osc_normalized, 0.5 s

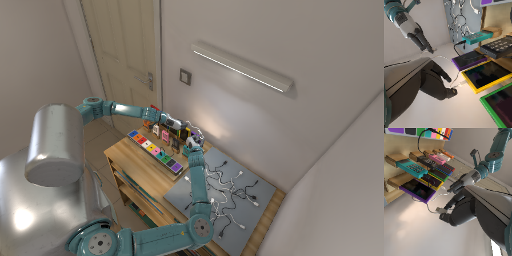R 667 11 1044, 93 20 -29, -21 98 0, 2, tips 17 36 124, 17 60 126, 7 45 63. L 675 174 1024, 86 18 -47, -20 98 0, 11, tips 15 -28 125, 16 -65 126, 6 -43 74. Base. Camera 128 -465 1843, 49 50 -71, 78 -62 9

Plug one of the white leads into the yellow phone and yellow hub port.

[-0.068, -0.011, 0.366, -0.065, 0.262, -0.002, 1.00, 0.000, 0.000, 0.000, 0.000, 0.000, 0.000, 0.000, 0.000, 0.000, -0.154, -0.034, 0.370, -0.009, 0.129, 0.010, 0.77, 0.000, 0.000, 0.000, 0.000, 0.000, 0.000, 0.000, 0.000, 0.000, 0.000, 0.000, 0.000]
